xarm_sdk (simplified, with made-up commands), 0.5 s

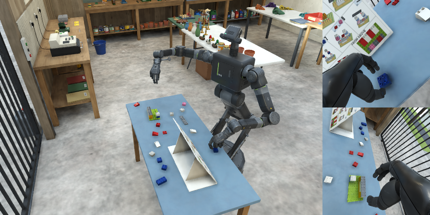R 419 -420 312, 0 0 -100, 82 58 0, 48, tips 14 15 124, 24 78 125, 6 78 125, -10 40 66, -22 39 60. L 406 264 45, 0 0 -100, -84 55 0, 47, tips 15 -15 124, 24 -78 125, 7 -77 125, -10 -40 66, -21 -39 59. Base. Camera 1476 1058 1260, -49 -67 -56, -79 61 -3
right.set_servo_cartesian([419.3, -420.2, 311.9, 180.0, 0.0, 125.3])
right.set_gripper_position(422)
right.move_thumb(14.5, 15.4, 124.3)
right.move_index(23.9, 78.2, 125.1)
right.move_middle(6.3, 77.8, 125.0)
right.move_ring(-10.0, 39.9, 66.0)
right.move_little(-21.5, 38.6, 59.8)
left.set_servo_cartesian([406.4, 263.6, 45.3, 179.9, 0.2, -123.3])
left.set_gripper_position(417)
left.move_thumb(15.1, -15.4, 124.1)
left.move_index(23.6, -77.6, 125.0)
left.move_middle(6.5, -77.5, 125.0)
left.move_ring(-9.6, -39.9, 65.9)
left.move_little(-21.0, -38.5, 59.0)
base.move(0.0, 0.0, 0.0)

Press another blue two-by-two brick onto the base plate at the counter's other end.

right.set_gripper_position(426)
right.move_thumb(14.6, 15.6, 124.3)
right.move_index(23.9, 77.6, 125.1)
right.move_middle(6.2, 77.5, 124.9)
right.move_ring(-10.0, 39.8, 66.0)
right.move_little(-21.3, 38.6, 59.8)
left.set_servo_cartesian([407.1, 262.6, 21.3, 180.1, -0.1, -124.1])
left.set_gripper_position(291)
left.move_thumb(15.2, -22.8, 124.2)
left.move_index(23.6, -70.6, 125.0)
left.move_middle(6.5, -68.6, 125.0)
left.move_little(-21.2, -38.9, 58.6)
